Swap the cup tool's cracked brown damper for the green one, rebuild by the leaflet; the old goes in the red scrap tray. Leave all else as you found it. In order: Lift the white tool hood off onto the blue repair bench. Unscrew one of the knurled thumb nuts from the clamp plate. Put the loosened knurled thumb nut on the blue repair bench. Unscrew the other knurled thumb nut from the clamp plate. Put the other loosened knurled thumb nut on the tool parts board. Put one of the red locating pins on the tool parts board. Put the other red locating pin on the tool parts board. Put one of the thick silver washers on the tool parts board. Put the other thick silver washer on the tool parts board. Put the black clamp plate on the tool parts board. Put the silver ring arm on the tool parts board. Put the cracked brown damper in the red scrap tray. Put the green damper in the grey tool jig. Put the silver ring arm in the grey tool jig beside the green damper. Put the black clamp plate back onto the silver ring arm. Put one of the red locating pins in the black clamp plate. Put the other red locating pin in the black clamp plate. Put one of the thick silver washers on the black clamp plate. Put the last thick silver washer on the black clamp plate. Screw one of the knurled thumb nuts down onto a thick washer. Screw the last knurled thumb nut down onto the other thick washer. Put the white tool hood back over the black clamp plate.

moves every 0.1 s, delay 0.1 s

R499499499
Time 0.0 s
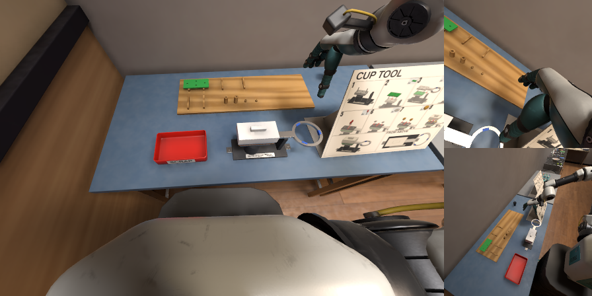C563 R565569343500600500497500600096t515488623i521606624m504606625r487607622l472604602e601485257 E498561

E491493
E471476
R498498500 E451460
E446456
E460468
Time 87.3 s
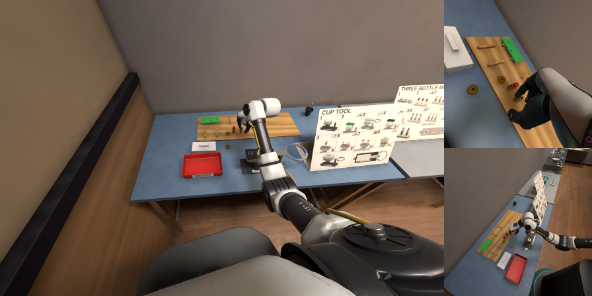C550 R530630391501600506437496577013t515527624i515567626m507543573r490541564l478540558e551614298 E485550

R524483448496480500500r500499501l501500501
R524486449496481500500r500499501
R522490451496482500500l501499501
R517496459496485501500
R512500470497489501500
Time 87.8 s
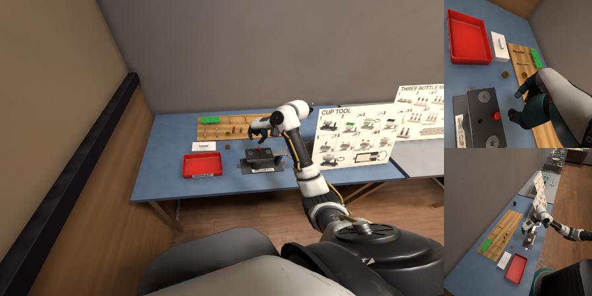C550 R541625367501600502416500555013t515527624i515567626m507543574r490540566l479539560e580611287 E485550

R506501483498494501500
R502500494
hold
R499499500500500500500
hold
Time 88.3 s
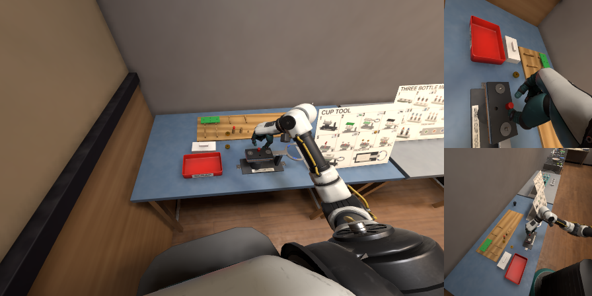C550 R543626363500600500413500550013t515527624i515567626m507543574r490540566l479539560e587609284 E485550

hold
R499505500
R500511500
R499513500
R499511499
R499507499
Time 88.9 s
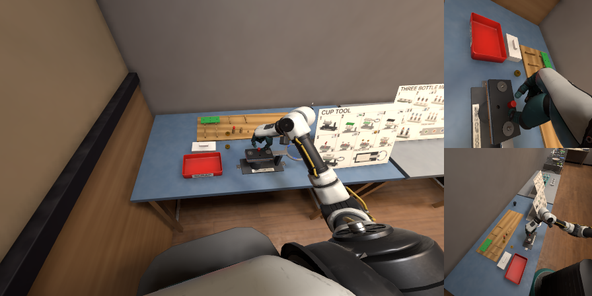C550 R543630363500600500413500550013t515527624i515567626m507543574r490540566l479539560e585611282 E485550

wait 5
R499499500
Ri500499499
hold
Ri500499500
hold
Rt500504500i500497500
Ri500496500
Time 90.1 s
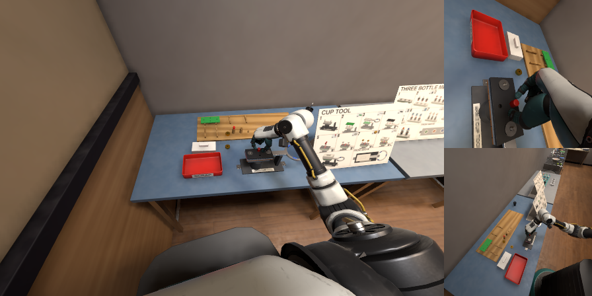C550 R543632363500600500413500550012t515527624i515565625m507543574r490540566l479539560e585611282 E485550

Rt500504500i500496500
Rt500503500i500496500
Rt500503500i501496500
Rt500503500i501496500
Rt500501500i500498500
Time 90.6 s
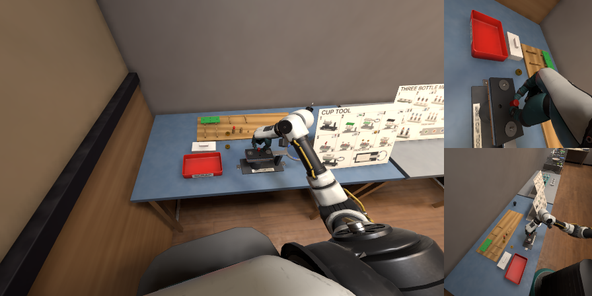C550 R543632363500600500413500550004t515533624i516560625m507543574r490540566l479539560e585611282 E485550

Rt500503499i500496499l500500499
Rt501507498i501492497m500500497r500500497l500500497
Rt501508498l501500497
R499497500t501508498i501492498m500500497r500500497
R499490500i501493498m500500497r500500497l501501497
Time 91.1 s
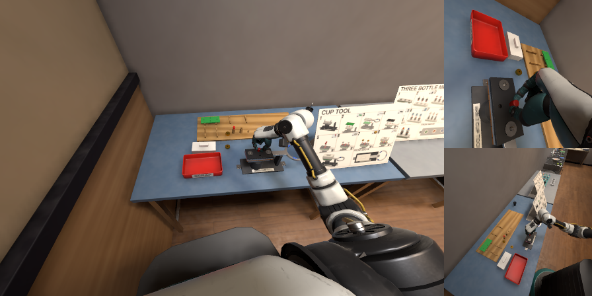C550 R543632363500600500413500550002t515534624i516558625m507543571r490540563l479539557e585611282 E485550

R498482499t501508498m500500497
R499476499m500500497r500500497l500500498
R499475499m500500497r500500497l500500498
R498473502
R497475506500502500500m500500497r500501498l500501498
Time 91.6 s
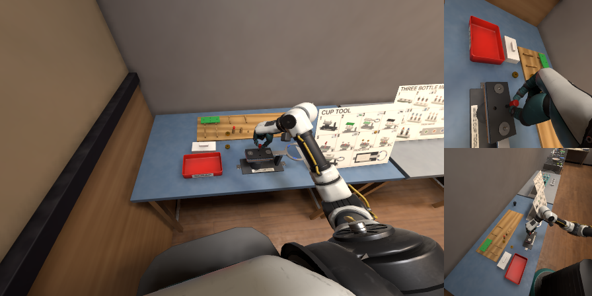C550 R543623363500600500413500550002t515534624i516558625m507544567r491540559l479540553e587607286 E485550

R494487522500508500500
R490501538500514500500
R485511548500518500500m500501498r499501499l500501499
R484515551500519500500
R485517552500519500500
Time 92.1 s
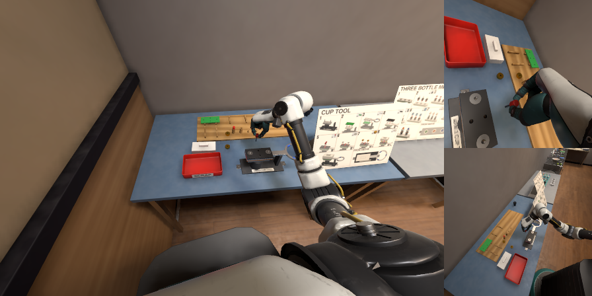C550 R539621379499600500425500566002t515534624i516558625m507544563r490541557l479541551e566610298 E485550

R486517551501519499500r500502499
R486516551502520499500
R486516550502520499500
R487515549501519499500
R488515545501517499500
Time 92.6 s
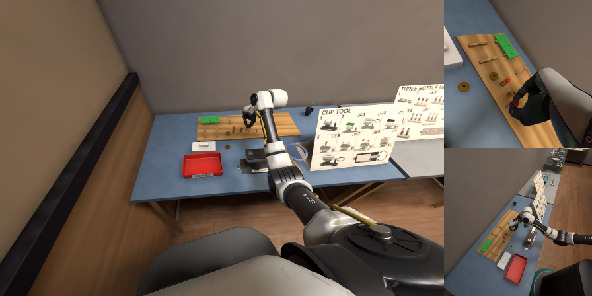C550 R532630405499600499451500587003t515534624i516558625m507545563r490543556l478541551e545602311 E485550

R490515533502513499500
R494516519502508499500
R497511507
R500504502
R500499499501501500500
